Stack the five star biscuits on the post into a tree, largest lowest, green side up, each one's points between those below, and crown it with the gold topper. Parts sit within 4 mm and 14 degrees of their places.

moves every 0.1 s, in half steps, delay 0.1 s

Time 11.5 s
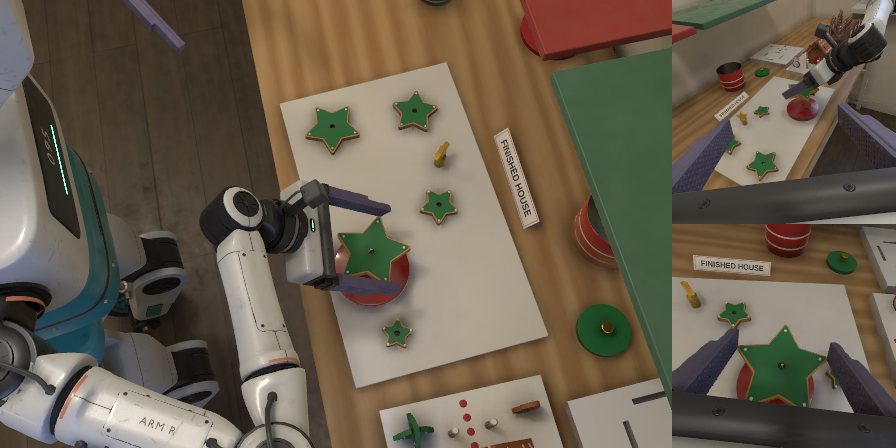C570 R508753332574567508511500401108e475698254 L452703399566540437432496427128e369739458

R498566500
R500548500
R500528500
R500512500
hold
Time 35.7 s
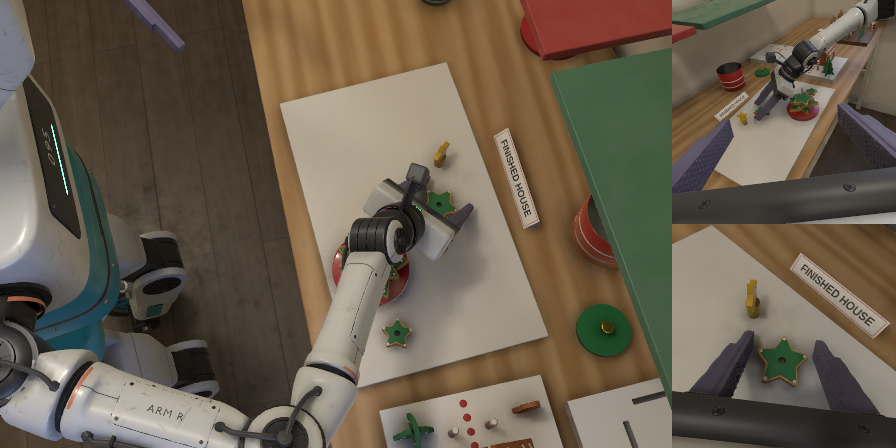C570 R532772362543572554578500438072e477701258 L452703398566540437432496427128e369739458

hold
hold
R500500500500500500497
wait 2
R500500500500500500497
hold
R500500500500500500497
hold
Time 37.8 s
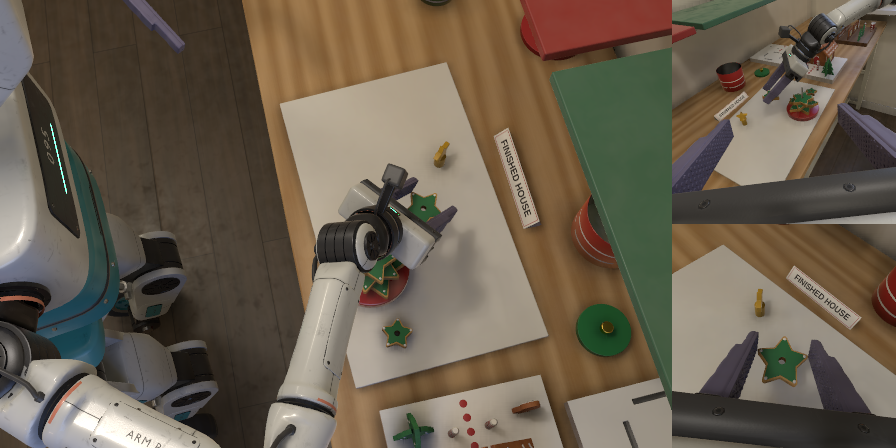C570 R523753352546572553576500435062e472692245 L452703398566540437432496427128e369739457

R443446437500510502500
R439456433500510500500
R435470430500508500500
R437488433498506502500
R444506439498506502500
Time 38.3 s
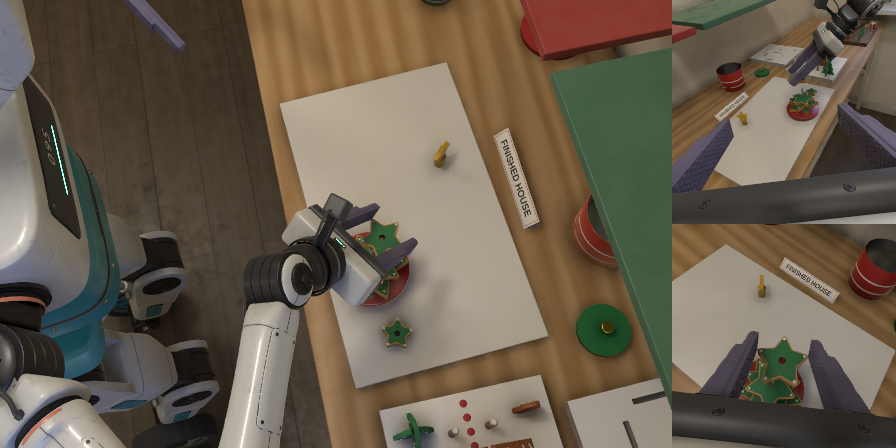C570 R507740334550571549570500429062e459688227 L452703398566540437432496427128e369739458

R457514455
R475508473500502500500
R489502487
R496500496500502502500
hold
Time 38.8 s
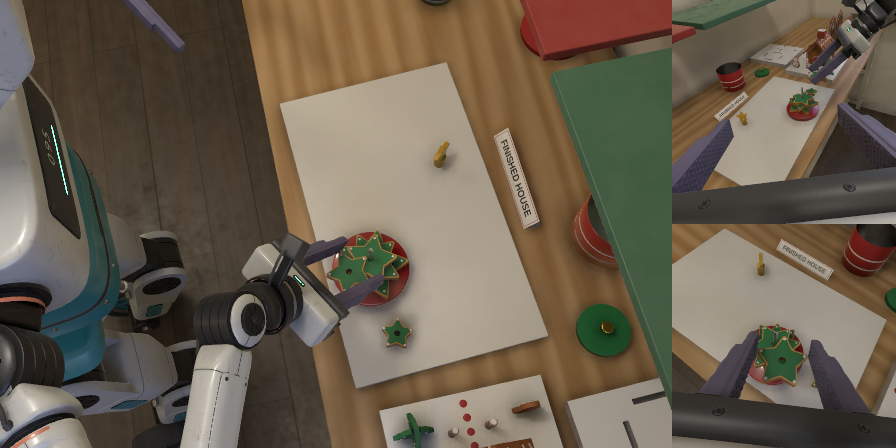C570 R497741324552571547568500426062e449691218 L452703398566540437432496427128e369739458

hold
hold
R507500509
R514500520
R526502537e539486532
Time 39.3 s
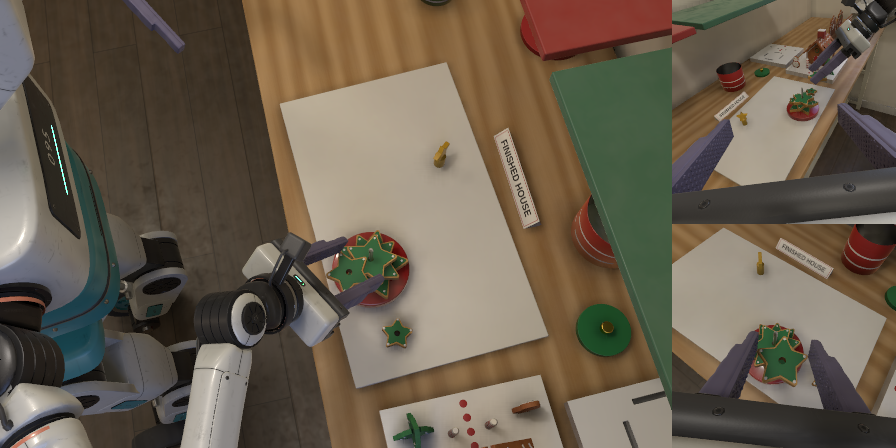C570 R497741324551572547567500426062e450691219 L452703398566540437432496427128e369739458

R533504548e547484544
R529510544e541490543
R519518528
R511518513
R504514504
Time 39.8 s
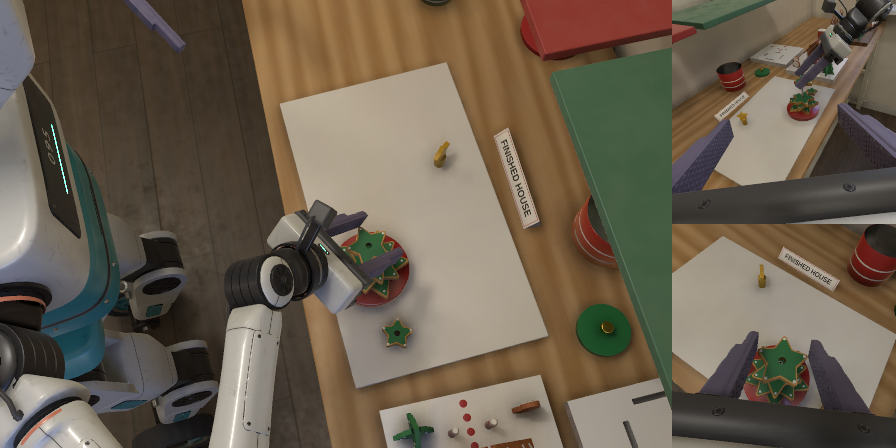C570 R504743334551572547567500426062e460689229 L452703399566540437432496427128e369739458

R500514500
R500516500
R500518500
R500524500
R498538500
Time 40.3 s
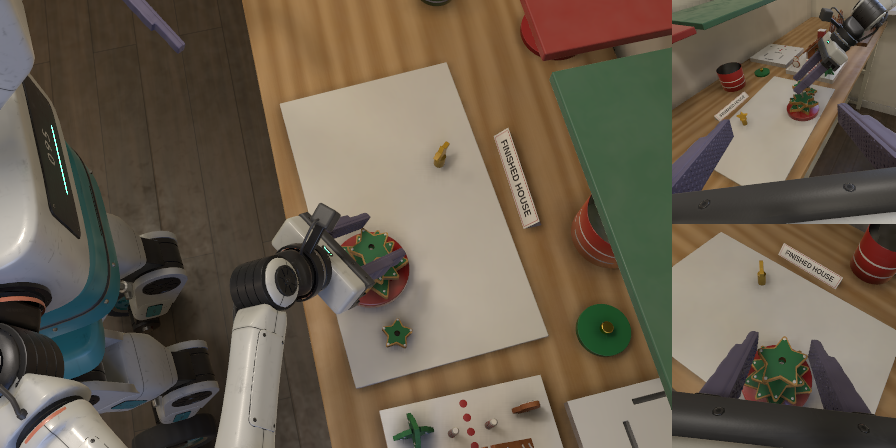C570 R505747335551572547567500426062e461691229 L452703398566540437432496427128e369739458

R500546500
R500536500
R500522500
R500510500
hold
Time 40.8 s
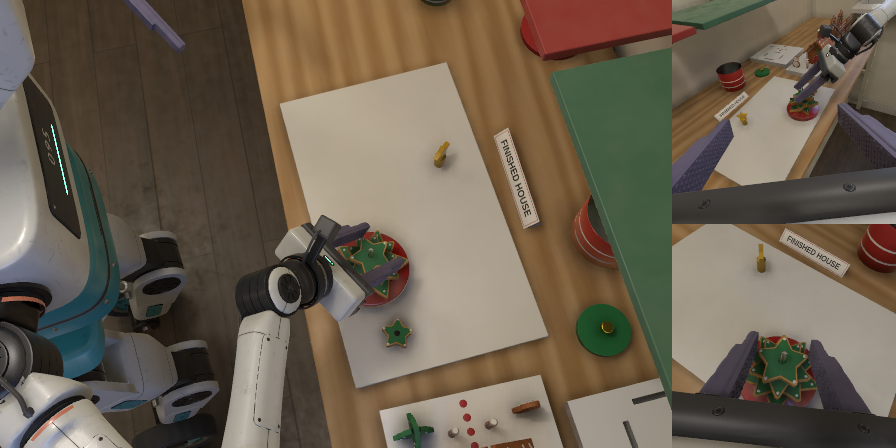C570 R505757335551572547567500426062e462695230 L452703398566540437432496427128e369739458

hold
R498500500500500500514
hold
hold
hold
R500498498
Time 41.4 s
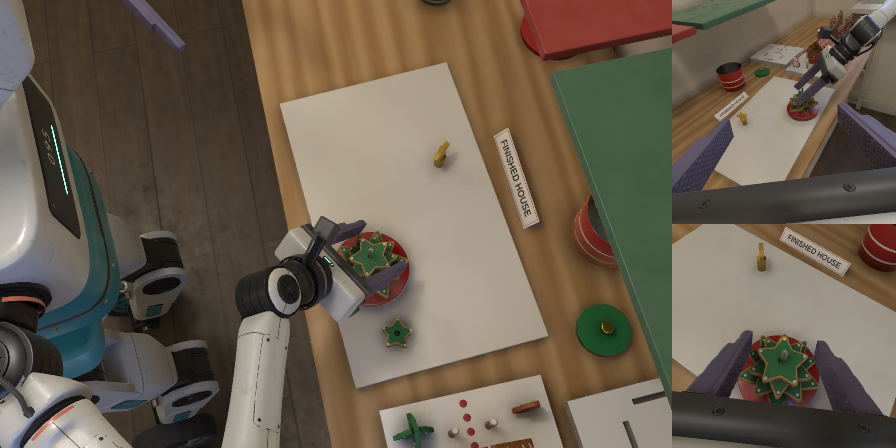C570 R505757335551572547567500426076e462695230 L452703398566540437432496427128e369739458

R495492493
R488482485500502500500
R480472466500512500500
R476466445498522500500e471486469
R485474432498530502500e471488473
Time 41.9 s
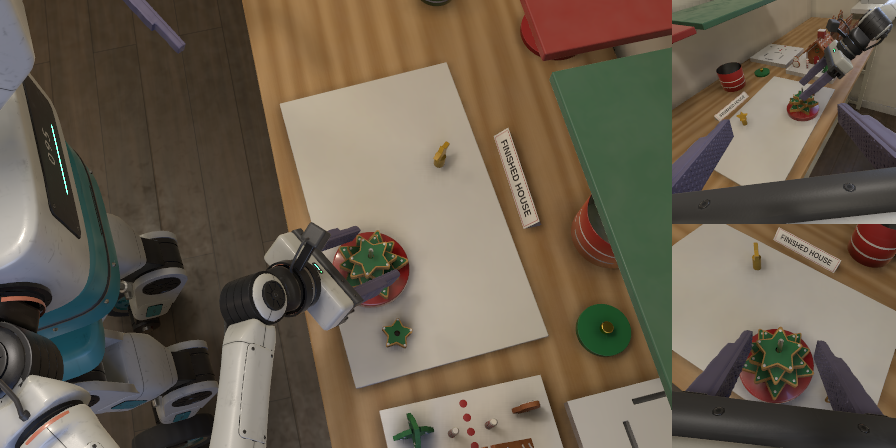C570 R501752329554572544563500422076e459694227 L452703398566540437432496427128e369739458

R498486427498536504500e476494477
R512502429498538504500e484502484
R526514432498536502500e489506489
R533530441498534502500e498510496
R535540456500530502500e508508505
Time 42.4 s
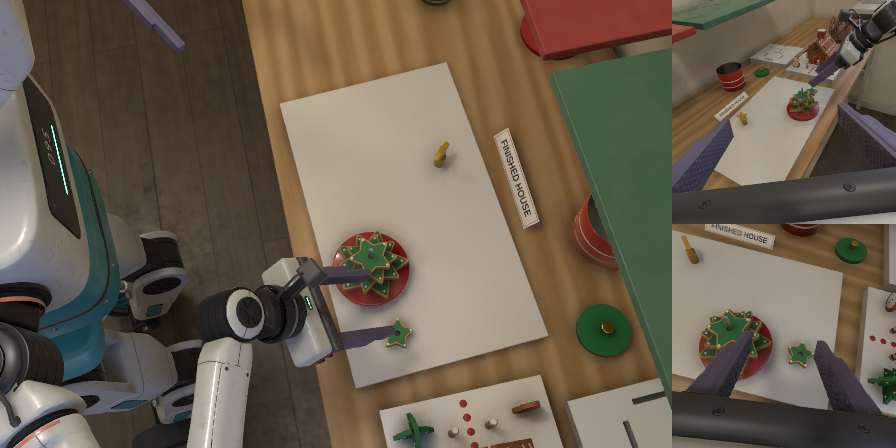C570 R504752311563574523534500406076e453693221 L452703398566540437432496427128e369739458

R525540475500518502500
R513530489498506500500
R504516496
R500506500500500500500
hold
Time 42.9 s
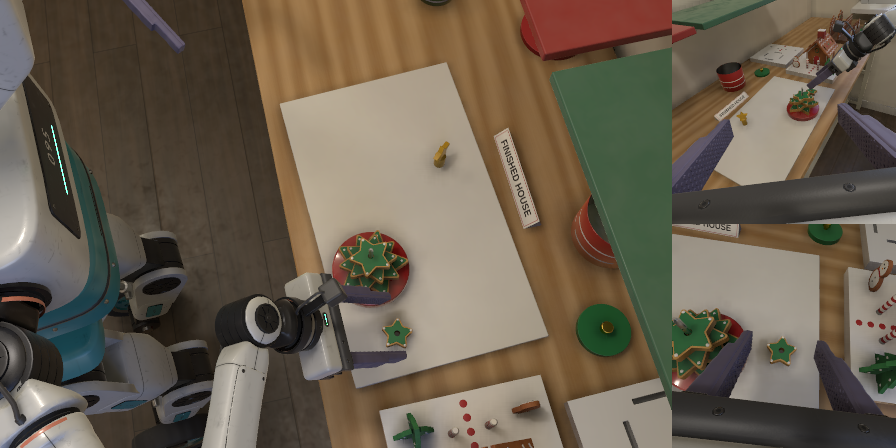C570 R508759306565574516524500403076e454695222 L452703398566540437432496427128e369739458

hold
R500500500500500500482
hold
hold
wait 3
R502504500
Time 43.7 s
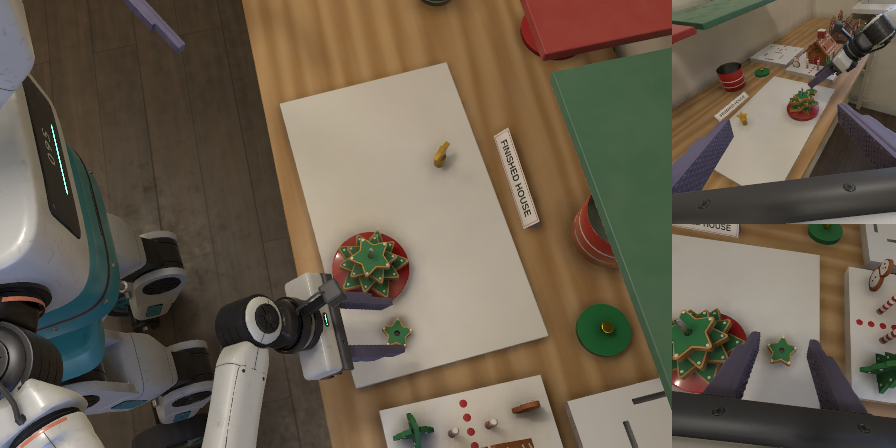C570 R508759306565574516523500403058e454695222 L452703398566540437432496427128e369739458

R504510500
R510524501
R520540504
R523544507
R520538504
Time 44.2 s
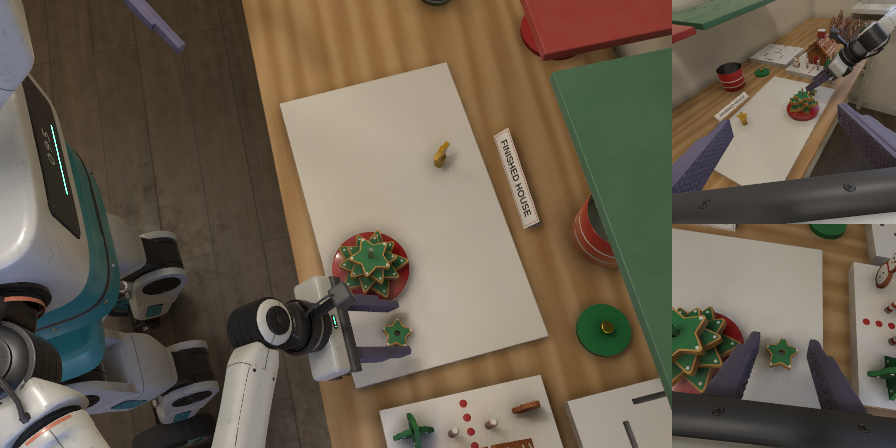C570 R512766306565575516523500403058e455697223 L452703398566540437432496427128e369739458

R516528504500498500500
R512518503
R506510503
hold
hold
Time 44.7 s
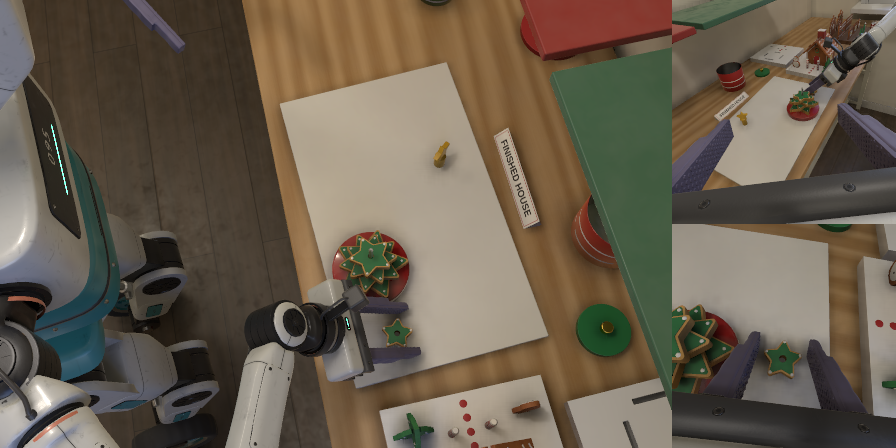C570 R515772307565575516524500403058e458700226 L452703398566540437432496427128e369739458

hold
hold
R500500500500500500497
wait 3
R500500500500500500497
hold
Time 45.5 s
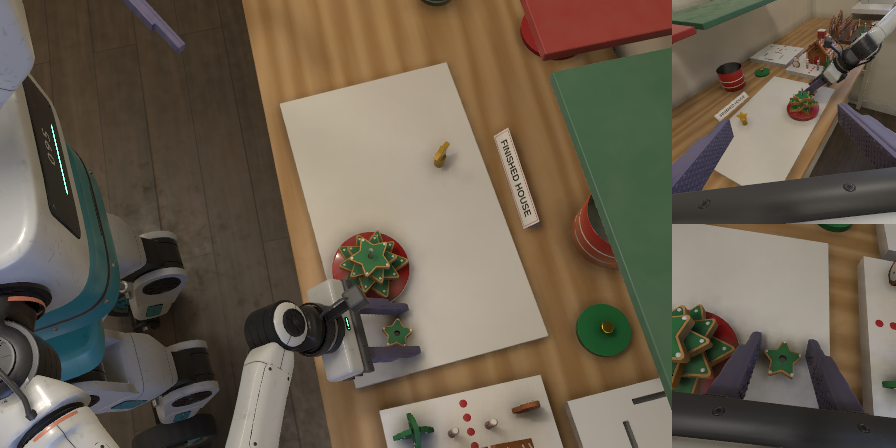C570 R515772307565575516524500403052e458700226 L452703398566540437432496427128e369739458

R500500500500500500497
hold
R500500500500500500497
hold
R500500500500500500497
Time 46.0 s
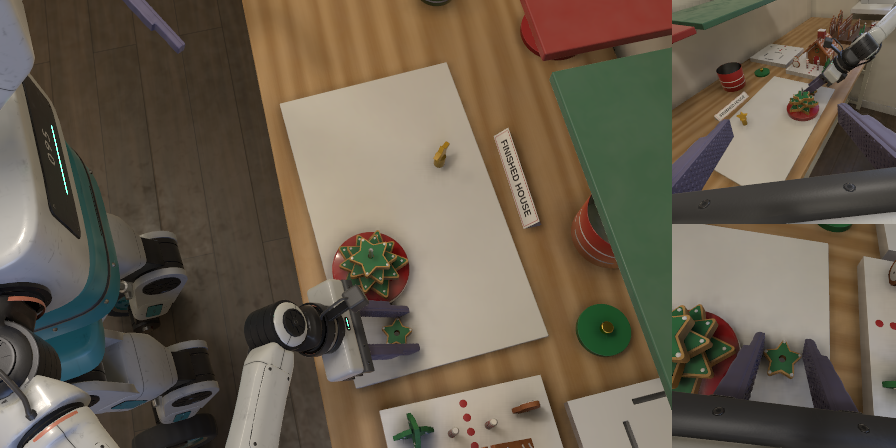C570 R515772307565575516524500403046e458700226 L452703398566540437432496427128e369739458

hold
R500498500
R500490500
R500476500
R498456500500502500500e498482498
R494438499500506500500e498476496
R490420499500510500500e502472502 Le500498500
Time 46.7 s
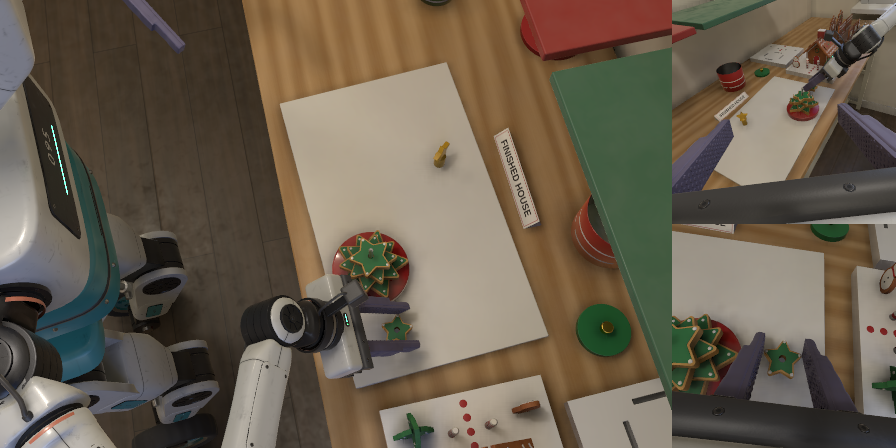C570 R514764307565574515523500403046e457698225 L452703398566540437432496427128e369739458

R486412500500514500500e507468509
R488416503500514500500
R490428501500512500500
R494450499
R498470500500504500500
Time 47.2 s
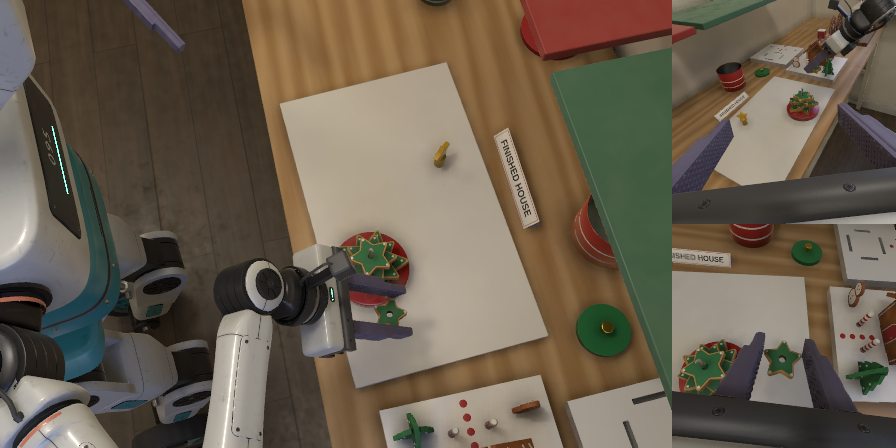C570 R511743307566574509512500401046e458690227 L452703399566540437432496427128e370739458

hold
R502496500
hold
hold
R497500510
R495502524
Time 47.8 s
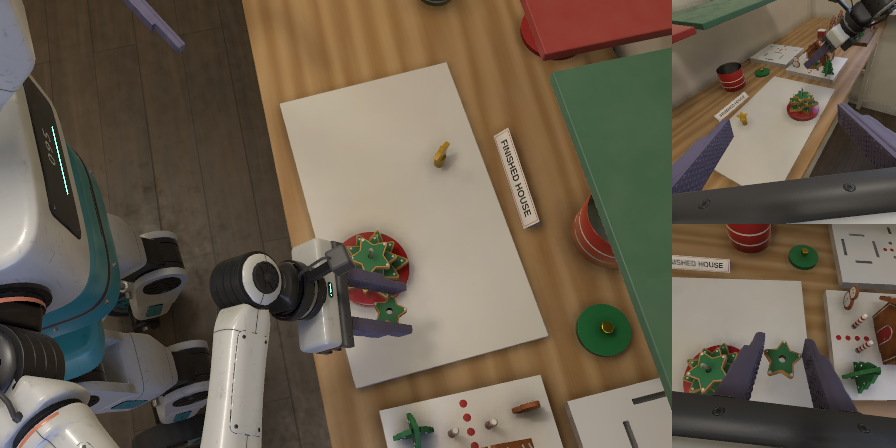C570 R511740307566574508511500401046e459689227 L452703398566540437432496427128e369739458

R491502543
R487500561
R484500571e548482578
R482504570
R485508565
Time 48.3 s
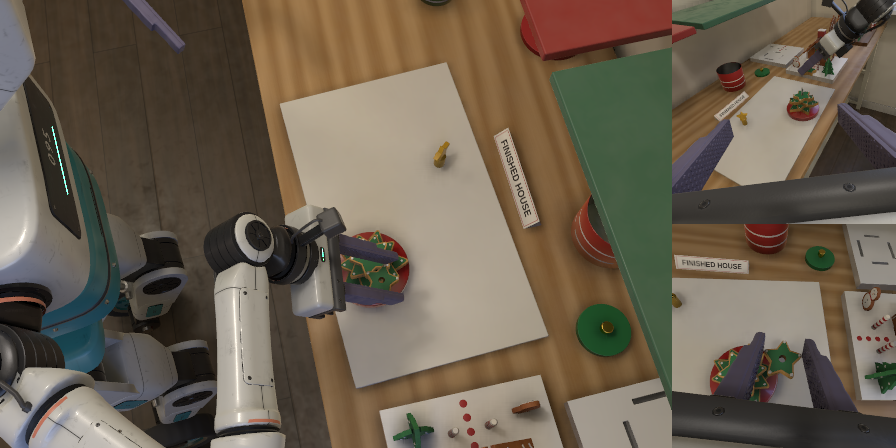C570 R508741320566574508511500401046e468686240 L452703398566541437432496427128e369739458

R488512555500500500500
R492514535
R496516516
R500516502
R500516500
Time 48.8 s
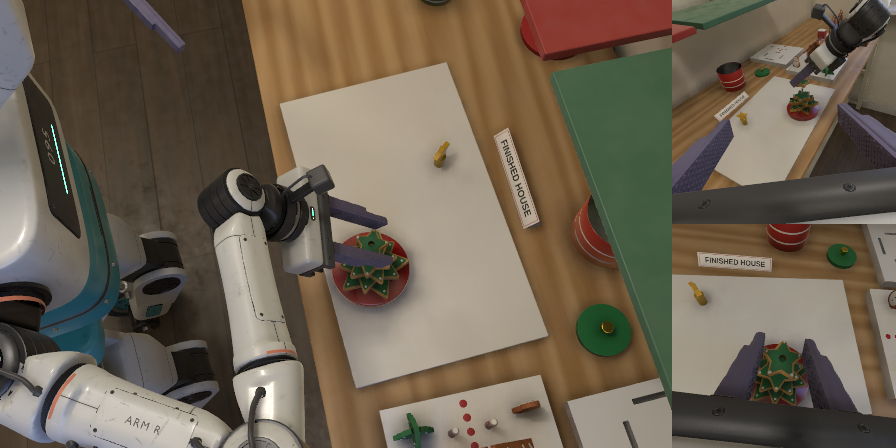C570 R506744332567574507511500401046e475686254 L452703399566540437432496427128e369739458

R500516500
R500516500
R500526498
R498536500
R500530500e502508504
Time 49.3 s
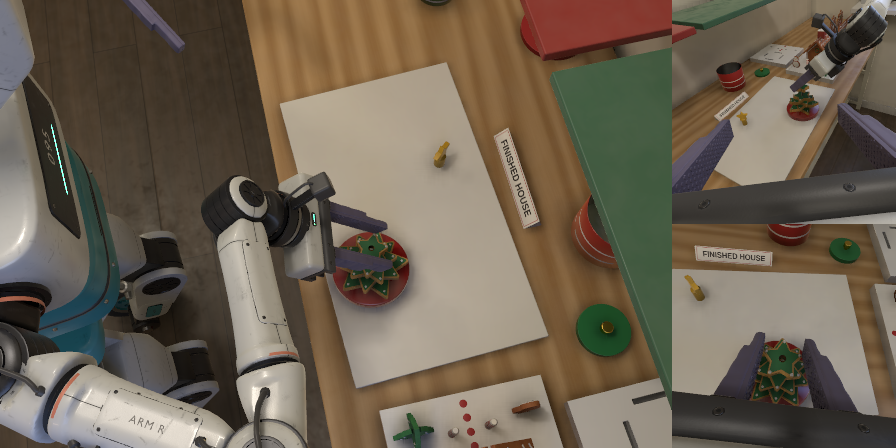C570 R506749332566574507511500401046e475689254 L452703398566540437432496427128e369739458

R500520500
R500508500
hold
hold
R500500500500500500514
hold
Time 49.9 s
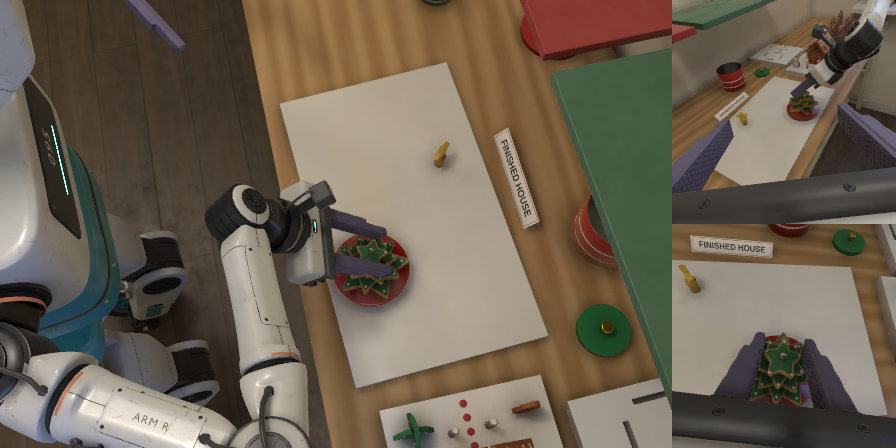C570 R506754332567574507511500401046e475691254 L452703398566540437432496427128e369739458

hold
hold
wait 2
R500496500
R498484502
R501470512500496500500
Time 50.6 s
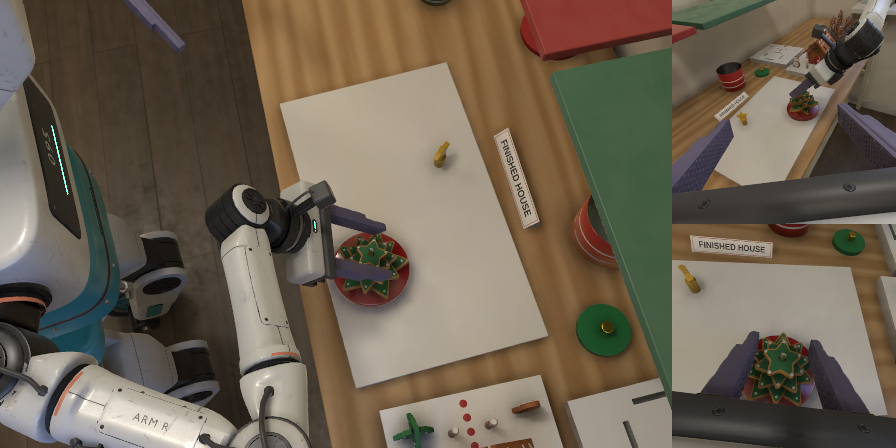C570 R506754332567574507511500401060e475691254 L452703398566540437432496427128e369739458

R507456527500486498500
R517458542500476496500
R526472555502470496500
R532486560502468496500
R530496558502466496500
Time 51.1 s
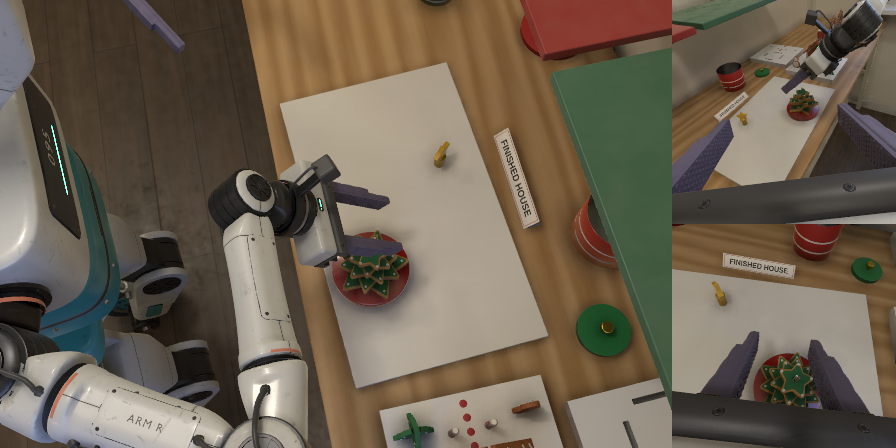C570 R509745341566573518526500404060e475687254 L452703398566540437432496427128e369739458

R530502556504464496500e497502492
R530506552504466496500
R528508551502466496500
R528512551502466496500
R528516553502466496500
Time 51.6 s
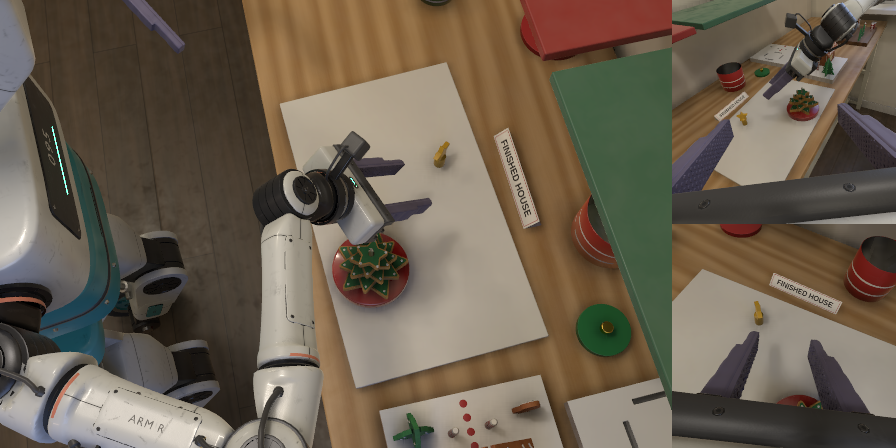C570 R517745356559570540556501417060e475689254 L452703398566540437432496427128e370739458

R530520556504464496500
R530522554504466496500
R531528550502472496500e509508529
R525530543502480496500
R517524528
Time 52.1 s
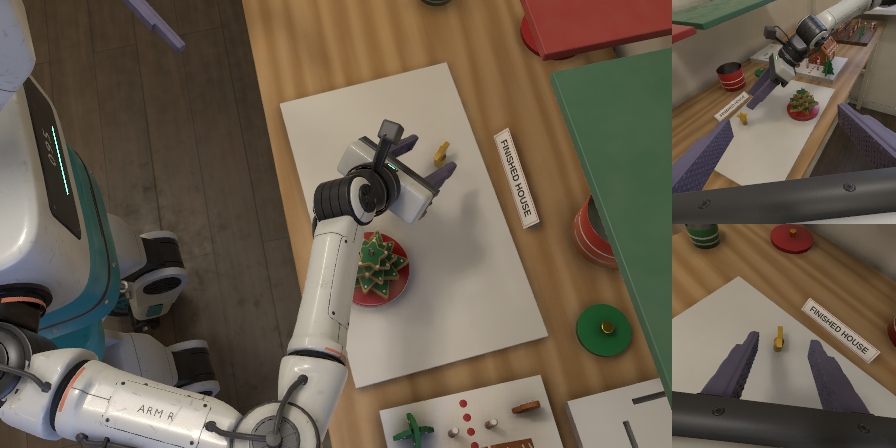C570 R525751370546568558578500438060e477692260 L452703398566540437432496427128e370739458

R507516511500498500500
R502506504
hold
hold
hold
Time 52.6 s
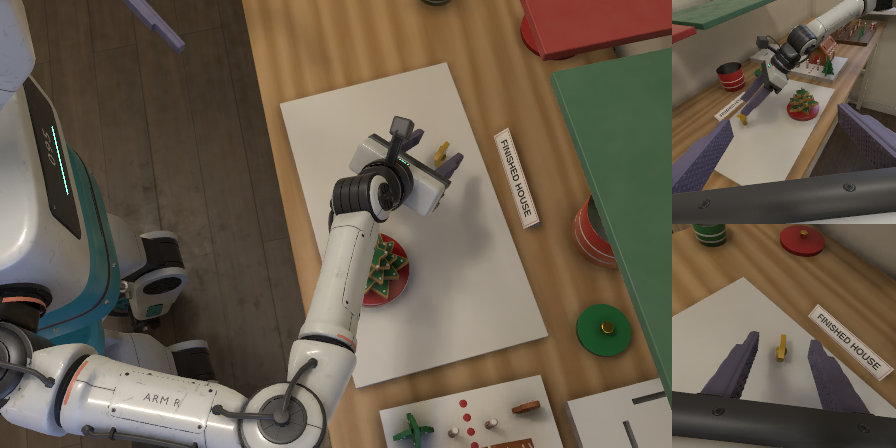C570 R528755374544567560581500441060e478694263 L452703399566540437432496427128e370739458

R504510502500500500460
R507522509
R510534515
R514540518
R512532515
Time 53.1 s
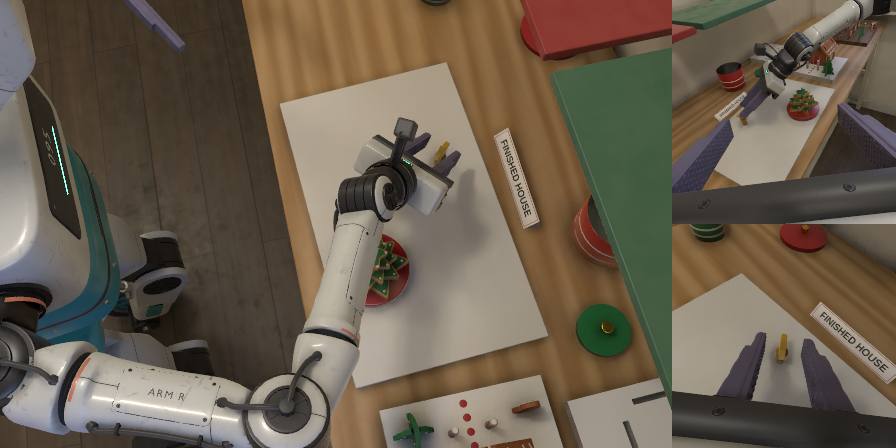C570 R529760377543567560581500441033e479696266 L452703398566540437432496427128e370739458

R507520511
R504508504
hold
R500500500
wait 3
R500500500500500500496
hold
R500500500500500500496
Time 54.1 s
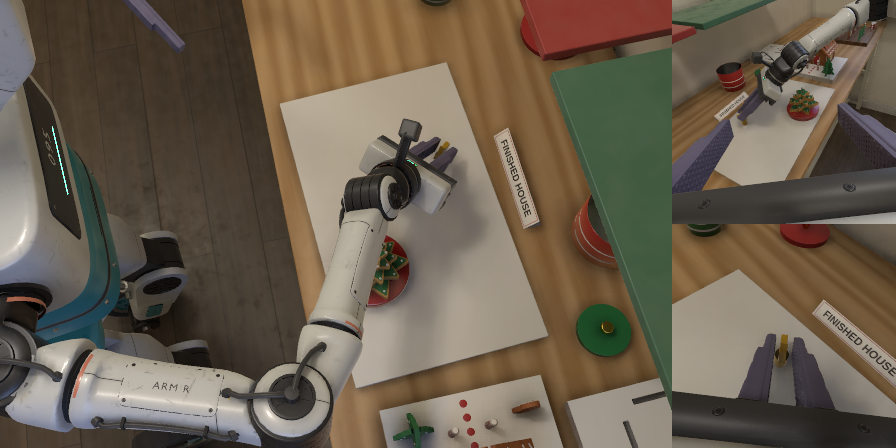C570 R531764379544567560581500441020e479700269 L452703398566540437432496427128e370739458

hold
R500500500500500500496
hold
R500500500500500500496
hold
R500500500500500500497
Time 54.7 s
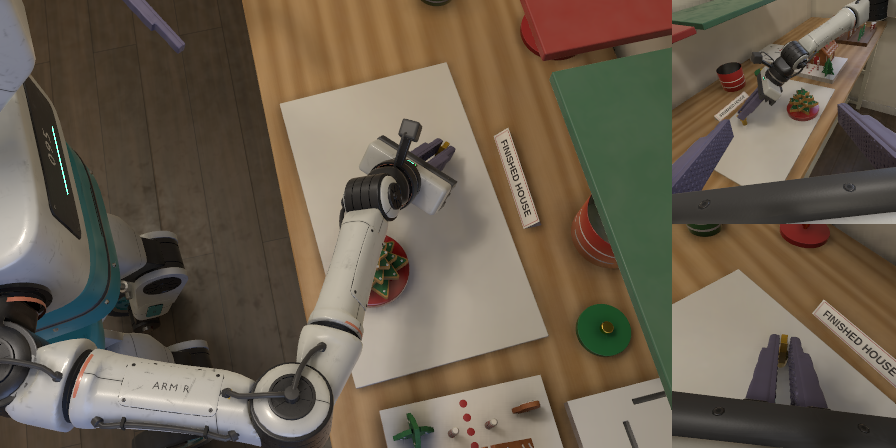C570 R531764379544567560581500441012e479700269 L452703398566540437432496427128e370739458

hold
R500500500500500500497
R500500500500500500497
R500500500500500500497
hold
hold
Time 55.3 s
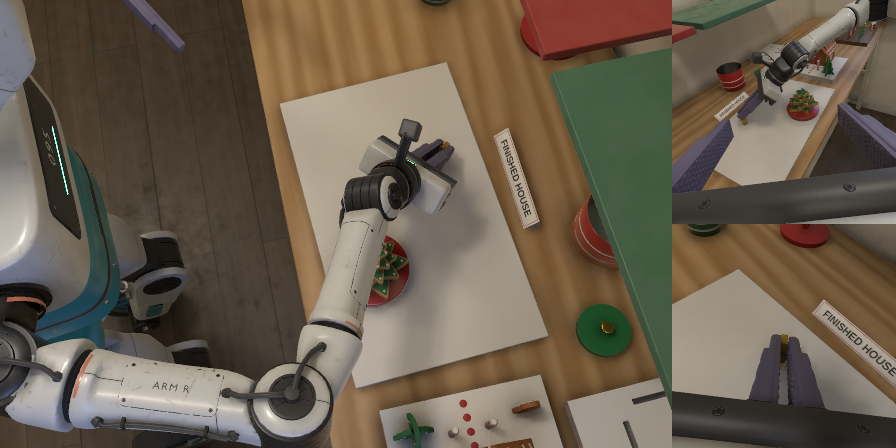C570 R531764379544567560581500441007e479700269 L452703398566540437432496427128e370739458

hold
R498494500
R496482498
R487466490500504500500e498476484
R470450479500512500500
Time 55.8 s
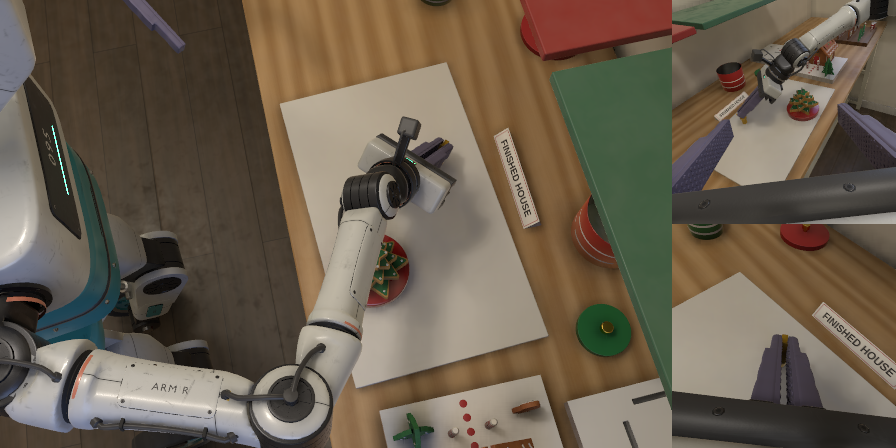C570 R530761378544567560581500441006e479699268 L452703399566540437432496427128e370739458

R453444467500520500500
R442448459500530500500
R438452457500536500500
R436458457500538500500e500480504
R436464457498538500500e503474512
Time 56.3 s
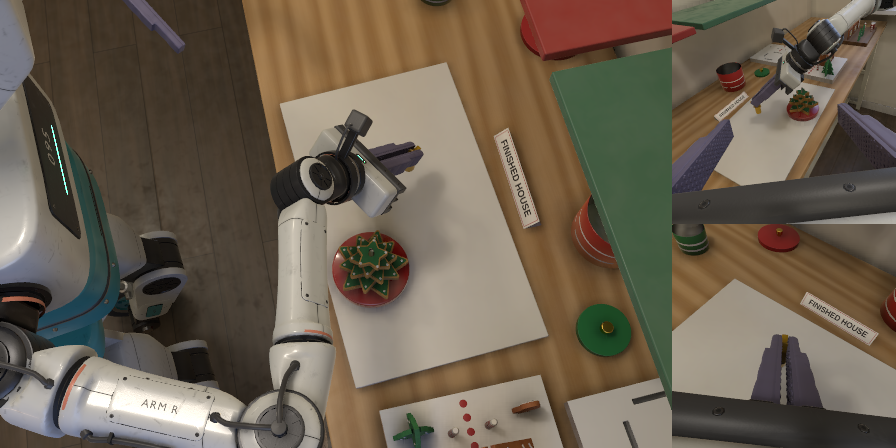C570 R516747368557567548564500423006e478693262 L452703398566540437432496427128e369739458

R436464457498536500500e503474525
R436464457500534502500
R440460459500532502500
R453462469498526500500
R474468483498516500500
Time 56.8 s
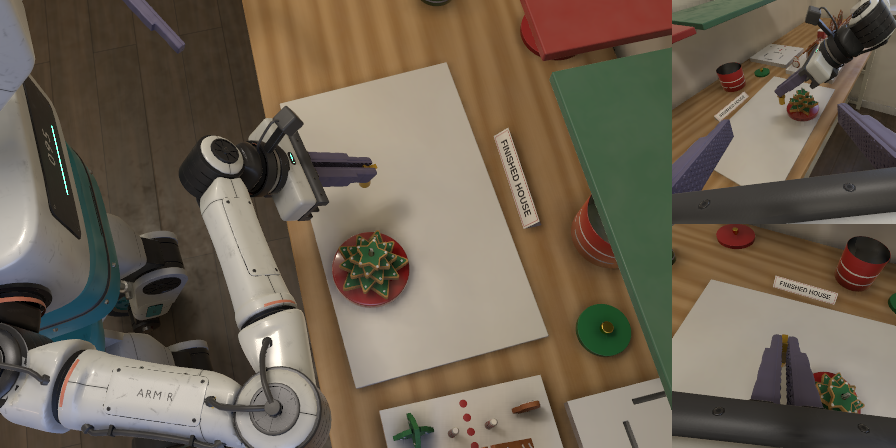C570 R499737357569566528537501407006e478687267 L452703398566540437432496427128e369739458

R491480495498508502500
R496494500
R500498500
hold
hold
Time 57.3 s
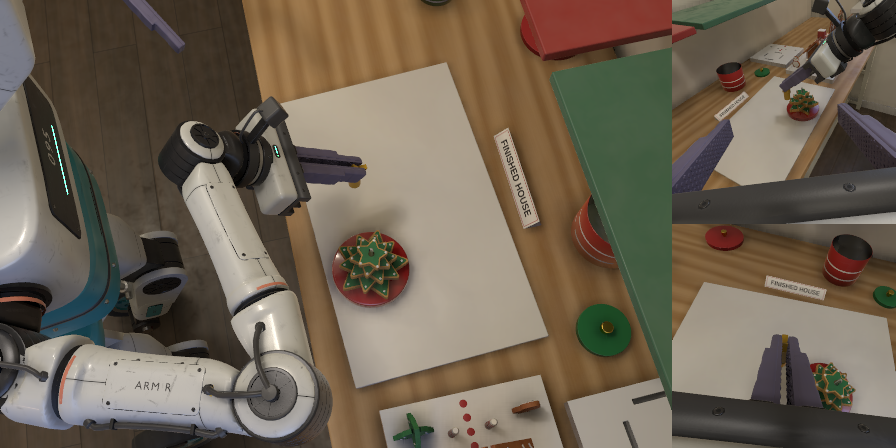C570 R497733355570567523532500405006e478684270 L452703398566540437432496427128e369739458

R503500488
R507500475
R511502455
R515502437e484504426
R516502427e475500415
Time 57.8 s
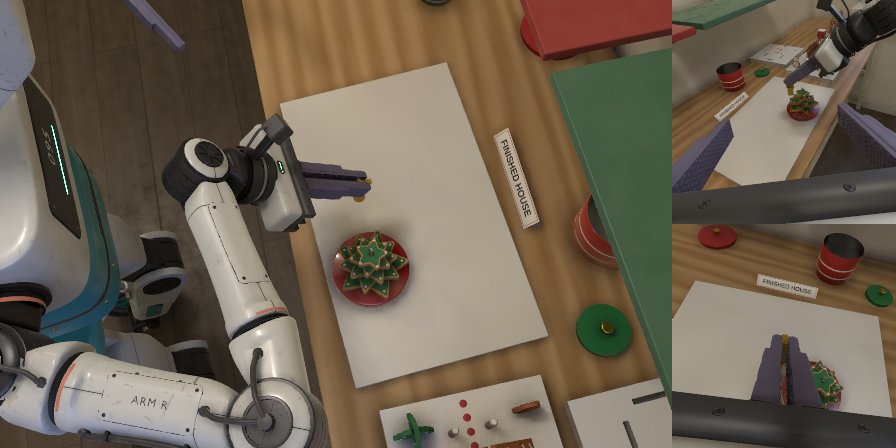C570 R499733348570567523532500405006e477685264 L452703399566540437432496427128e369739458

R516504427
R515512439
R511516455
R507518477
R501516492
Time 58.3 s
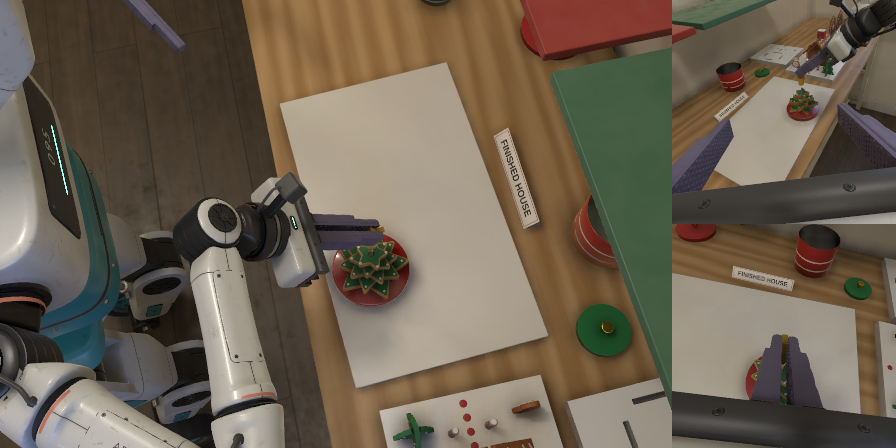C570 R503736332570567524532500405006e470687243 L452703398566540437432496427128e369739458

R500516500
R500516500
R500518500
R500520500
R500520500
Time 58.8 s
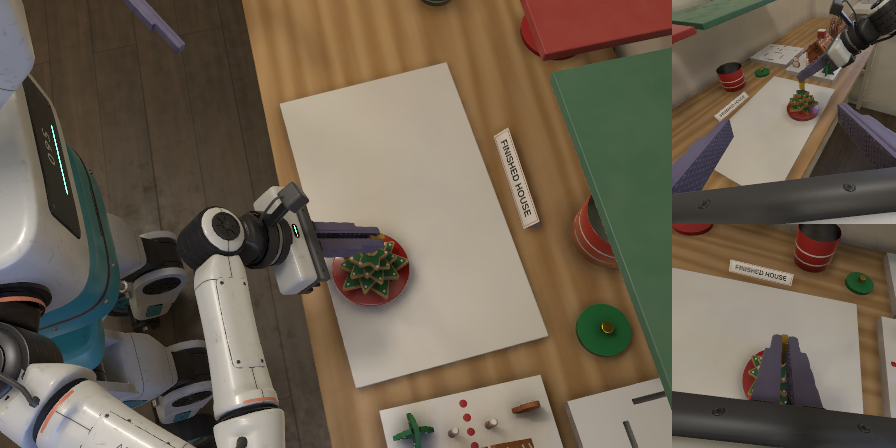C570 R503741332570567523532500405006e470690242 L452703398566540437432496427128e369739458

R500518500
R500512500
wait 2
R500498500500500500524
hold
R500500500
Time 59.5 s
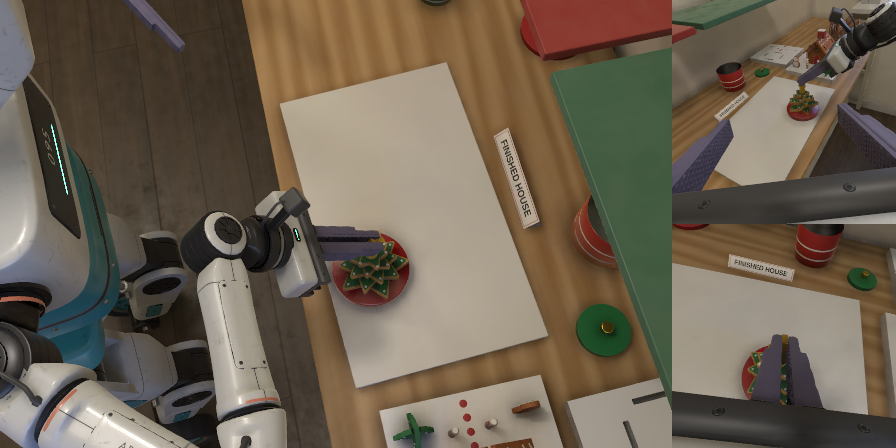C570 R503744332570567523532500405006e470692243 L452703398566540437432496427128e369739458

hold
hold
hold
R498498500
R494492497
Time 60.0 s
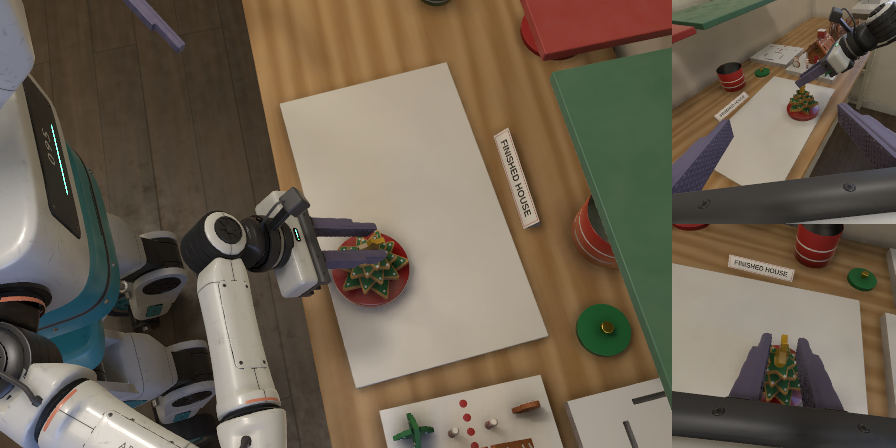C570 R503743332570567523532500405030e470692243 L452703398566540437432496427128e369739458

R487484494
R475466491e496478498
R469446490e494466497
R471426491e492460497
R479414494e490454497
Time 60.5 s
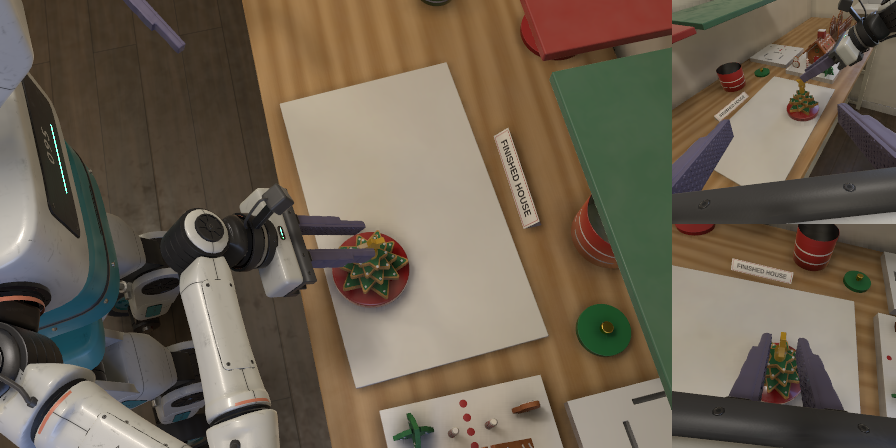C570 R498736330571567524532500405030e469687242 L452703398566540437432496427128e369739458

R490414497e490454499
R500428500e492464501
R504450502
R504470502
R504486502
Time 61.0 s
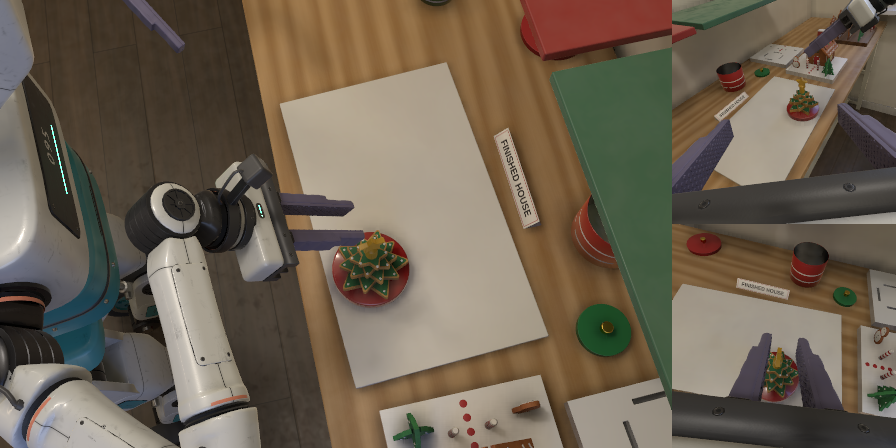C570 R495716329570567523532500405030e467677241 L452703398566540437432496427128e369739458

R502496500
hold
hold
hold
hold
